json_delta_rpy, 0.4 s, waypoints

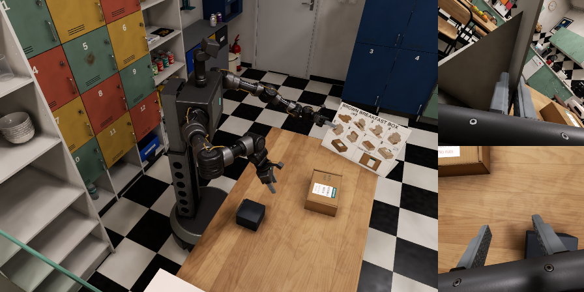R 497 -400 201, 42 0 -91, 0 -100 0, 60. L 835 247 130, 81 -59 0, -51 -70 50, 9. Base. Camera 490 -1438 1305, -18 75 -64, 98 21 -3

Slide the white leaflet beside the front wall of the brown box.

{"right": {"position": {"x": 0.0, "y": 0.1, "z": 0.1}}, "left": {"position": {"x": -0.1, "y": 0.8, "z": 0.8}, "rotation": {"roll": 0.0, "pitch": 0.0, "yaw": 0.1}, "grip": 0.00}}
